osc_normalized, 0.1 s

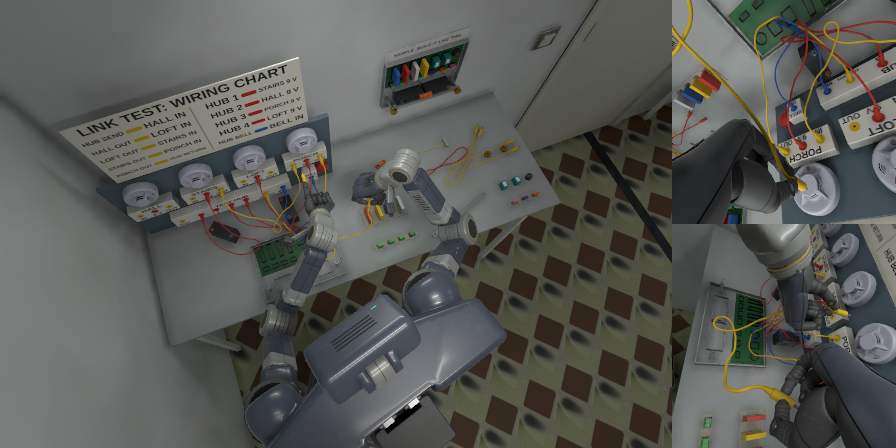R 415 -293 318, -12 -12 -99, 70 69 -17, 0, tips 18 35 106, 19 55 108, 7 45 63, -10 43 56, -22 42 51. L 564 -169 326, 97 -26 0, 7 25 97, 0, tips 15 -37 124, 17 -53 126, 6 -45 64, -10 -42 57, -22 -42 52. Base. Camera 38 51 1474, 31 -18 -93, -57 -82 -3

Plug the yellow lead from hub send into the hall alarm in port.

[0.019, 0.048, -0.003, 0.000, 0.000, 0.000, 0.99, 0.000, 0.000, 0.000, 0.000, 0.000, 0.000, 0.000, 0.000, 0.000, 0.000, 0.000, 0.000, 0.000, 0.000, 0.000, 0.013, 0.054, -0.006, 0.015, 0.001, 0.000, 1.00, 0.000, 0.000, 0.000, 0.000, 0.000, 0.000, 0.000, 0.000, 0.000, 0.000, 0.000, 0.000, 0.000, 0.000, 0.000, 0.000, 0.000, 0.000]
